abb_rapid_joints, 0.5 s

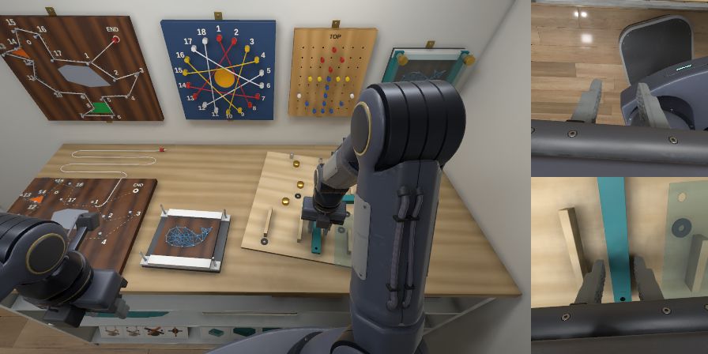R joints -22 33 -42 117 4 32 9, 390 -283 43, 0 0 -100, -45 -90 0, 33. L joints -17 -13 3 129 -19 72 7, 254 200 221, 0 0 -100, -34 -94 0, 40. Torso joints 509. Base. Head -16 47. Camera 48 -23 703, 65 -19 -73, -28 -96 0
T_ROB_R: MoveAbsJ [-22.2,32.9,-42.5,117.3,4.1,31.9,8.7], vmax, fine, tool0;
T_ROB_R: g_MoveTo 33.4;
T_ROB_L: MoveAbsJ [-16.6,-12.7,3.3,129.0,-19.1,71.7,7.3], vmax, fine, tool0;
T_ROB_L: g_MoveTo 40.3;
Set_torso [509.5];
Set_base [0.0,0.0,0.0];
Set_head [-16.4,47.1];

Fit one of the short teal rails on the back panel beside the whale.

T_ROB_R: MoveAbsJ [-20.9,34.1,-41.4,117.5,4.9,30.3,8.1], vmax, fine, tool0;
